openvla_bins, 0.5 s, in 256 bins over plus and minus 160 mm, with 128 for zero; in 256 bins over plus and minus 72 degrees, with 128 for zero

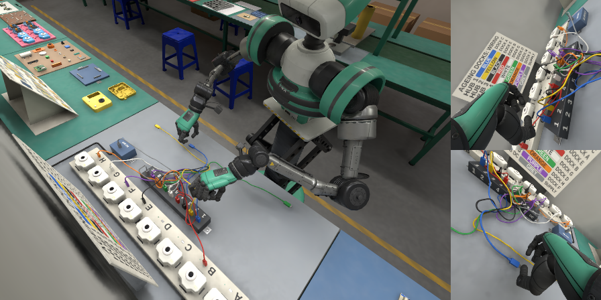R -156 -43 1048, -5 67 74, -68 52 -51, 11, tips 18 28 107, 18 65 108, 6 43 74, -10 40 66, -22 39 60. L -68 156 752, -33 86 38, 92 20 33, 14, tips 17 -27 107, 17 -67 108, 6 -44 74, -10 -40 66, -21 -39 59. Base. Camera 796, 6 -67 -74

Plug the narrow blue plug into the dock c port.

128 128 128 128 128 128 30 128 128 128 128 128 128 128 128 128 128 128 128 128 128 128 125 104 139 109 157 170 36 128 128 128 128 128 128 128 128 128 128 128 128 128 128 128 128 128 128
